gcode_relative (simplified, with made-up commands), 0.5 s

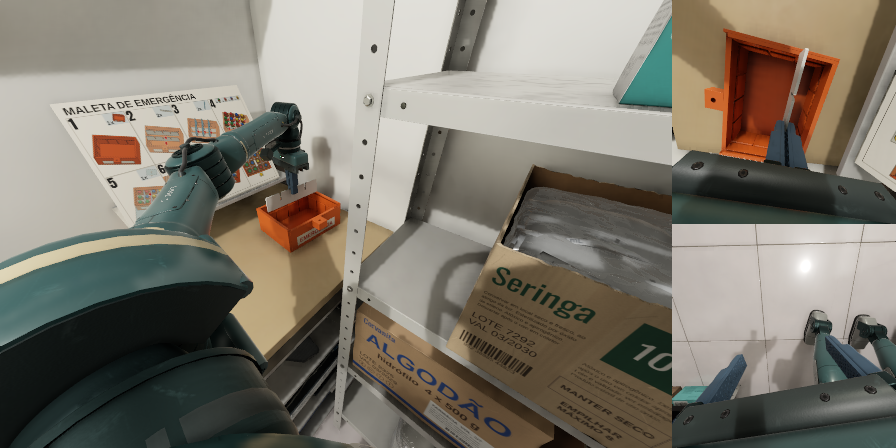R -104 -300 478, -1 0 -100, -31 95 0, 110. L 465 635 968, -1 0 -100, -1 100 0, 2. Base. Head 46 35. Camera 91 63 1316, 57 58 -58, 72 -70 0

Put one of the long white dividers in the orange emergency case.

T2 G91 G1 X1.2 Y0.3 Z-19.9 A0.0 B0.0 C0.0 S0.3
